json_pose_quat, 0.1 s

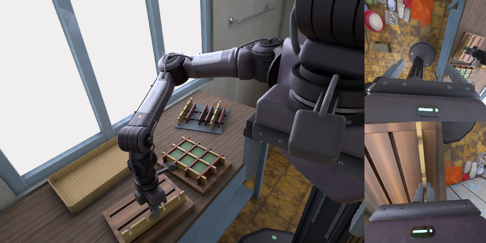R 479 -165 70, 1 13 -99, -39 91 12, 7. L 299 154 486, 0 0 -100, 53 -85 0, 110. Base. Camera 461 280 714, -19 -80 -57, -95 29 -9
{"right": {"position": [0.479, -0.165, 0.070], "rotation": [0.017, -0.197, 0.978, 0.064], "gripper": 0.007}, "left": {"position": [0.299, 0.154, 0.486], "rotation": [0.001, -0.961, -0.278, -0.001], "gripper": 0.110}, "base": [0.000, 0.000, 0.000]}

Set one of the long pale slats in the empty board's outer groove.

{"right": {"position": [0.477, -0.167, 0.067], "rotation": [0.019, -0.198, 0.979, 0.055], "gripper": 0.000}}
